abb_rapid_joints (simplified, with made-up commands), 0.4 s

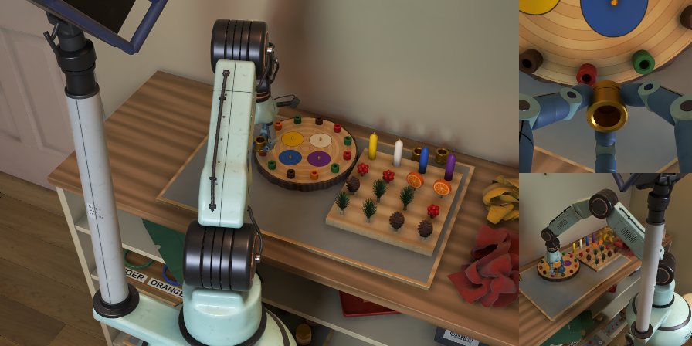R joints -21 40 88 -2 46 -163, 517 202 95, 0 1 -100, -100 -9 0, 25, tips 0 -20 146, 18 11 146, -18 11 146. Torso joints 296. Base. Camera -690 -456 1258, 64 35 -68, 45 -89 -4
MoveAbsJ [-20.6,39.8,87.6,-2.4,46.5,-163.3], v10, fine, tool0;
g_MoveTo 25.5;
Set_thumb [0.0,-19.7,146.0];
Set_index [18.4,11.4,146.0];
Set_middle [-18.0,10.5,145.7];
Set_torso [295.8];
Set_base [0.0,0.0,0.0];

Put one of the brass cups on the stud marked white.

MoveAbsJ [-12.6,46.5,71.7,-1.4,55.0,-167.6], v300, fine, tool0;
g_MoveTo 10.5;
Set_thumb [0.0,-9.7,141.4];
Set_index [4.4,3.2,139.1];
Set_middle [-4.9,2.4,139.3];
